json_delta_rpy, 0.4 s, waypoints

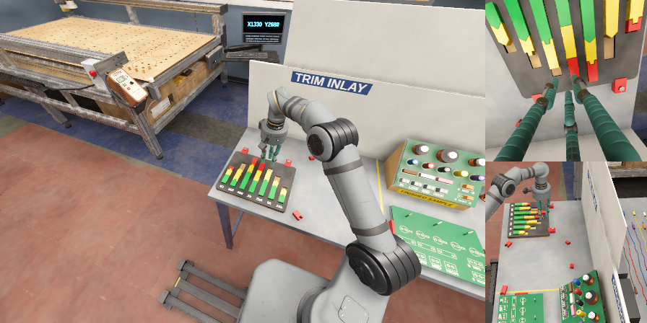R 554 274 50, -1 1 -100, -49 87 1, 33. Base. Camera 12 197 675, 60 23 -77, 35 -94 0

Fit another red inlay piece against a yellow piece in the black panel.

{"arm": {"position": {"x": 52.9, "y": -135.8, "z": 0.3}, "rotation": {"roll": 0.2, "pitch": -0.1, "yaw": -3.2}, "grip": 0.31}}
